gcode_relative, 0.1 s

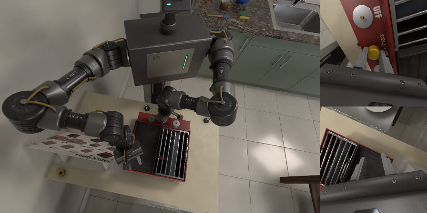R 519 -239 258, 42 11 -90, 25 -97 0, 38. L 286 -36 130, 0 0 -100, 61 -79 0, 29. Base. Camera 613 -175 1027, -42 13 -90, 21 98 5

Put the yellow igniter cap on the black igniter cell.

T2 G91 G1 X-0.3 Y-0.2 Z-0.3 A0.0 B0.0 C0.0 S0.0
